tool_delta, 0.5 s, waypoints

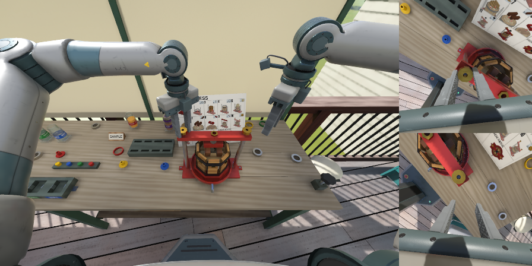R 249 327 341, 1 100 -1, 70 0 72, 49. L -64 371 365, 0 100 -1, 74 0 67, 35. Base. Head -1 46. Camera 664, 0 72 69, 100 0 0

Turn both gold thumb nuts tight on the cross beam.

R565472514500501487500 L501500502500500500490 B500500500
